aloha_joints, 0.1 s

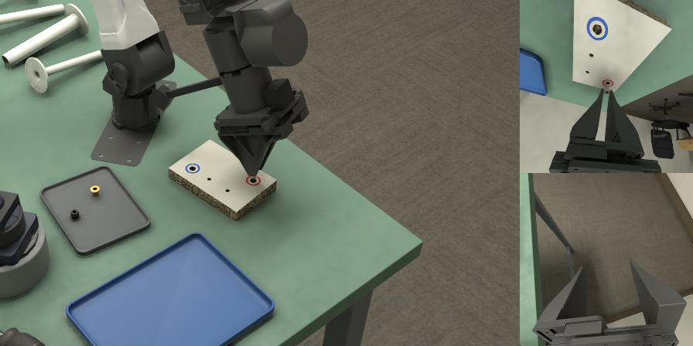R joints -43 -20 141 44 46 91, 320 -337 920, 61 38 -69, 70 -67 25, 75. L joints 29 -26 143 36 94 9, 253 195 844, 42 -16 -89, 34 94 -1, 11. Camera 379 -532 1513, -12 73 -68, 98 20 5
[0.515, -0.452, 2.503, 0.628, 1.633, 0.151, 0.15, -0.750, -0.346, 2.454, 0.769, 0.799, 1.587, 1.00]

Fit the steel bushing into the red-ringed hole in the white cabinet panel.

[0.513, -0.453, 2.505, 0.621, 1.634, 0.151, 0.11, -0.750, -0.346, 2.454, 0.769, 0.799, 1.587, 1.00]
